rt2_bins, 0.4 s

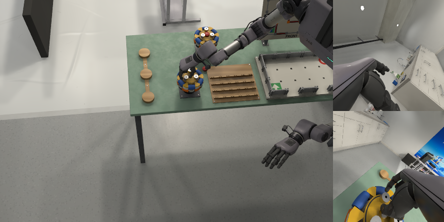R 442 -453 952, 1 1 -100, 89 -47 0, 18, tips 15 23 124, 23 70 125, 5 43 69, -12 41 60, -28 40 54. L 484 216 1095, 72 25 -65, -69 13 -71, 96, tips 15 12 123, 26 -105 124, 5 -106 125, -16 -106 122, -40 -102 103. Base. Camera 1226 440 2556, -30 -41 -86, -82 58 1

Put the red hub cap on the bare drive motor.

0 116 123 150 131 128 147 187 128 124 128 128 132 128 128 128 130 128 127 132 128 127 131 128 128 128 128 128 128 0 128 128 128 128 128 128 128 128 128 128 128 128 128 128 128 128 128 128
